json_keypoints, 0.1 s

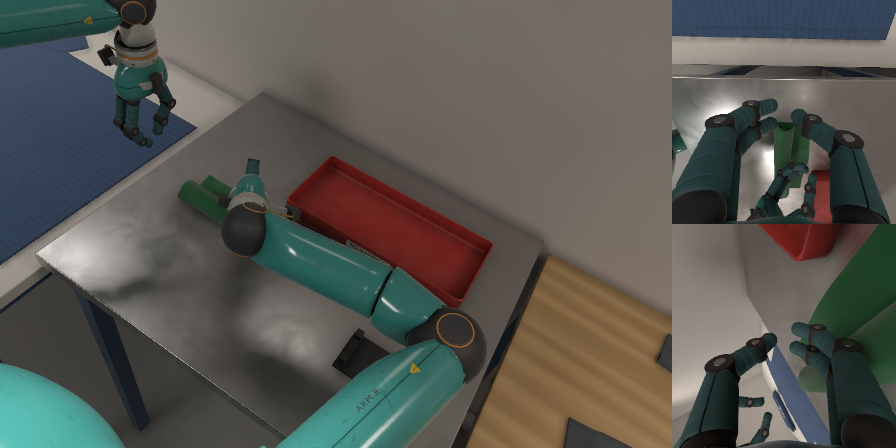R 620 13 57, 76 40 -51, -51 -13 -85, 14, tips 0 -16 146, 12 16 147, -12 13 146. L 597 196 109, 0 0 -100, 98 -19 0, 14, tips 0 17 145, 12 -15 146, -12 -15 146. Base. Camera 49 -288 725, 64 15 -75, 39 -91 15
{"right": {"points": [528.5, -35.3, 118.9, 628.2, 15.2, 71.9, 610.9, 10.7, 42.8], "thumb": [0.0, -16.4, 145.7], "index": [11.5, 16.4, 147.4], "middle": [-11.5, 13.4, 146.2]}, "left": {"points": [597.3, 195.9, 229.2, 614.2, 192.2, 109.2, 580.6, 198.9, 109.2], "thumb": [0.0, 16.6, 145.4], "index": [11.5, -14.9, 146.4], "middle": [-11.5, -14.7, 146.4]}, "base": [0.0, 0.0, 0.000]}

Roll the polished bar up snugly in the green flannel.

{"right": {"points": [553.6, -40.8, 113.5, 654.4, 9.6, 68.3, 635.6, 4.9, 36.4], "thumb": [0.0, -16.4, 145.6], "index": [11.5, 17.4, 147.4], "middle": [-11.5, 16.6, 146.8]}, "left": {"points": [597.8, 196.2, 229.3, 614.7, 192.5, 109.3, 580.9, 199.2, 109.3], "thumb": [0.0, 17.1, 145.0], "index": [11.5, -15.1, 146.9], "middle": [-11.5, -14.7, 146.6]}}
